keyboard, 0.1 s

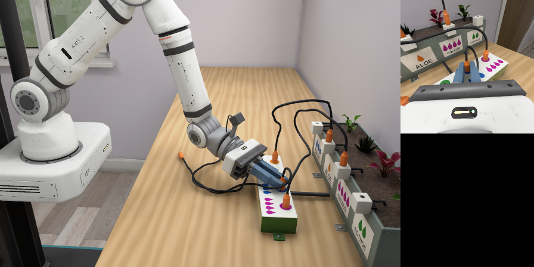R 174 406 645, 74 28 -61, -64 0 -77, 13. Base. Camera 464, 0 41 91, 100 0 0

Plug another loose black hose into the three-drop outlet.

> a1 z27
